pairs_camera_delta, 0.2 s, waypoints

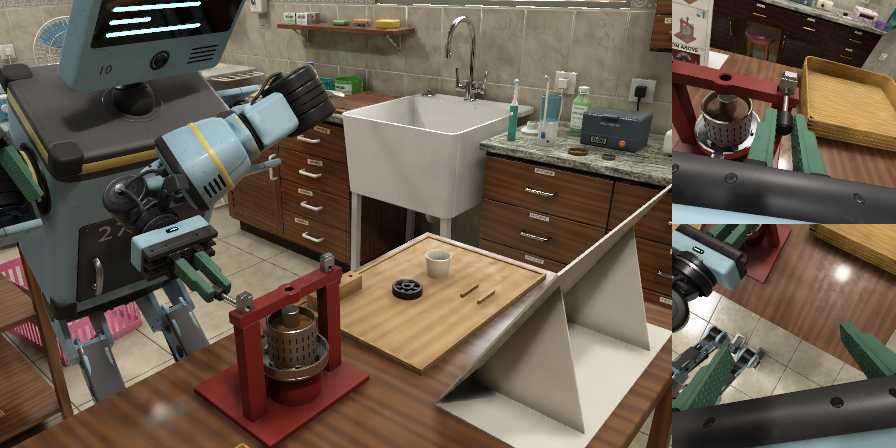R -402 -19 721, 45 83 33, -6 40 -91, 110. L -164 86 799, 68 56 -48, -70 29 -66, 16. Base. Camera 577, -2 -92 -39

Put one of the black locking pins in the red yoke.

R: position x=+0 y=+0 z=+0 | L: position x=+4 y=+1 z=-3 rotation rx=+0.0 ry=-0.4 rz=-0.2 grip=-16 | base forward=+0 left=+0 turn_left=+0.0
